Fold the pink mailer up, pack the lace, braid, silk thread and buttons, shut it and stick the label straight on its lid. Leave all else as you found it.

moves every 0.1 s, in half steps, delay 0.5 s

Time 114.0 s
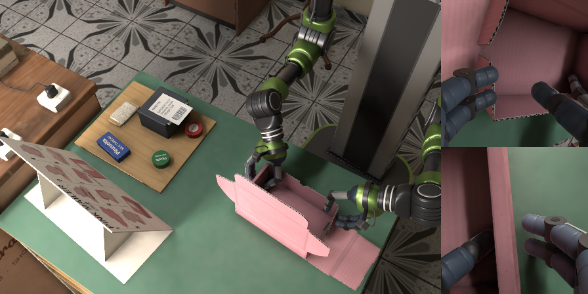C556 R518791415469587461422500563028t500474645i512519646m488519646e565753521 L564768378448585509427450547029t500524645i512478647m488477646e644753438

hold
R501478503
R503440503
R506404501
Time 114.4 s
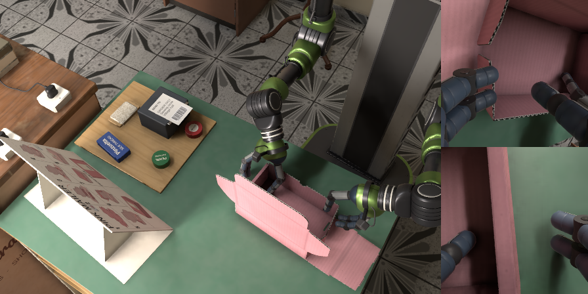C556 R518791415469587461422500563067t500456645i512541647m488540647e565753521 L564768378448585509427450547029t500524645i512478647m488477646e644753438

R513388495503500497500
R524402471510500493500
R540434441520500489500
R553466412528500486500
R560484396531500485500
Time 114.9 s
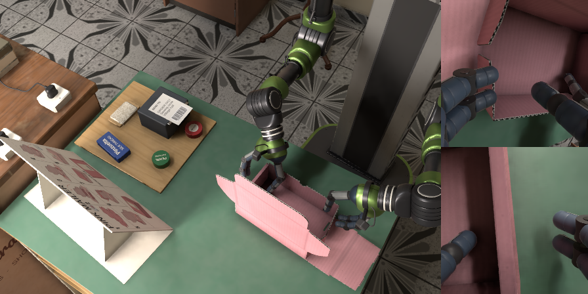C556 R518789415469587461422500562068t500457645i512542647m488542647e565753521 L564768378448585509427450547029t500524645i512478647m488477646e644753438

R555492408528500486500
R538494440
hold
hold
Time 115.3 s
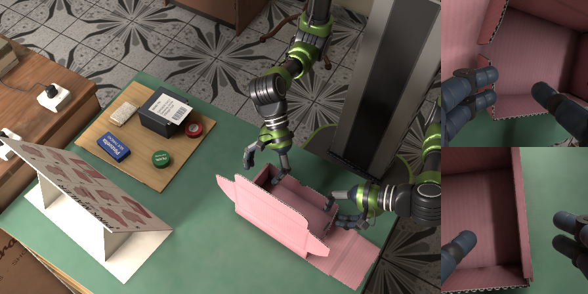C556 R521773412471589465422499562068t500457645i512542647m488542647e561753514 L564768378448585509427450547029t500524645i512478647m488477646e644753438

hold
hold
R499538502 L521510479504502502500
R499576502 L539518456505502504500
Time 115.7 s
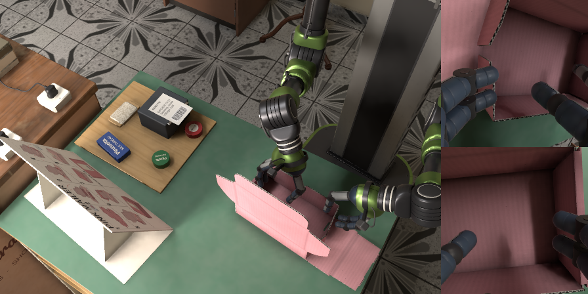C556 R529772397477595479422495562068t500457645i512542647m488542647e555750495 L564768378448585509427450547029t500524645i512478647m488477646e644753439

R500600504 L555526437506502507500
R500598504 L561530433507500510500
R500580504 L562530431507500510500
R500562504 L562530431507500510500
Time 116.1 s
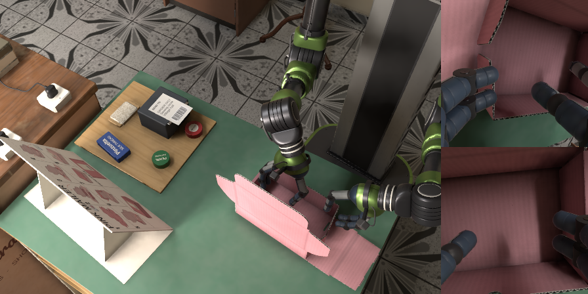C556 R530771396478596480422495562068t500457645i512542647m488542647e555750494 L564768378448585509427450547029t500524645i512478647m488477646e644753439

R501548503 L562530431507502510500
R501538503 L562530431507502510500
R499528502t500499500 L563530430507502510500
L558530434507502510500
